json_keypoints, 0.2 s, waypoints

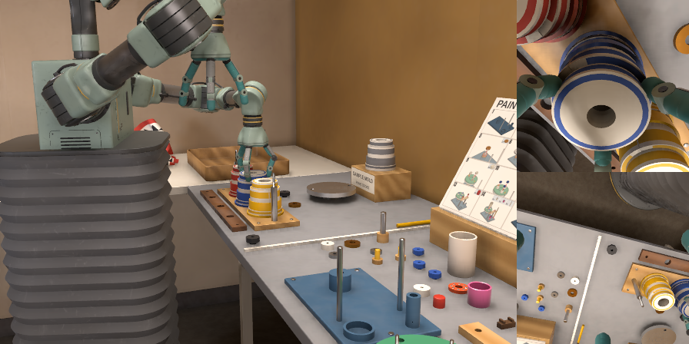R 342 -171 370, 0 0 -100, 0 100 0, 142, tips 0 -82 147, 71 41 147, -71 41 147. L 439 244 109, -1 0 -100, 98 18 -1, 78, tips 0 46 146, 42 -24 146, -40 -23 146. Base. Camera 400 -1418 473, 3 98 -21, 100 -4 -2
{"right": {"points": [342.3, -171.0, 489.6, 342.0, -252.0, 369.6, 342.0, -89.9, 369.7], "thumb": [0.0, -81.8, 146.7], "index": [70.7, 40.8, 146.7], "middle": [-70.7, 40.8, 146.7]}, "left": {"points": [439.9, 244.7, 228.5, 487.1, 252.9, 108.1, 390.9, 235.6, 108.9], "thumb": [0.0, 46.0, 146.4], "index": [42.0, -23.6, 146.5], "middle": [-40.2, -23.2, 146.3]}, "base": [0.0, 0.0, 0.000]}

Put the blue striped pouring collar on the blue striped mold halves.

{"right": {"points": [342.0, -170.4, 489.7, 341.8, -251.4, 369.7, 341.8, -89.3, 369.8], "index": [70.7, 40.8, 146.8]}, "left": {"points": [439.5, 245.7, 230.0, 491.1, 254.3, 109.7, 386.7, 235.5, 110.3], "thumb": [0.0, 50.7, 146.5], "index": [46.3, -25.8, 146.7], "middle": [-44.0, -25.8, 146.5]}, "base": [-0.1, 0.1, 0.000]}
